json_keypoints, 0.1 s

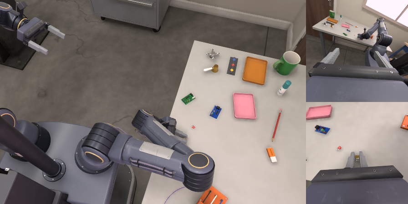R 205 -486 16, 6 -77 -64, -100 -8 1, 14. L 404 81 287, -23 -92 -32, -95 14 27, 110. Camera -213 -441 1055, 48 10 -87, 18 -98 -1
{"right": {"points": [198.1, -393.8, 92.5, 221.9, -484.3, 15.4, 188.4, -487.0, 15.6]}, "left": {"points": [431.6, 191.7, 325.3, 342.4, 90.6, 304.2, 466.2, 72.0, 269.5]}}

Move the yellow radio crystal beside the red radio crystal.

{"right": {"points": [198.4, -393.5, 92.8, 227.5, -483.5, 15.7, 183.5, -487.1, 15.9]}, "left": {"points": [431.6, 191.7, 325.4, 342.3, 90.6, 304.2, 466.2, 72.0, 269.6]}}
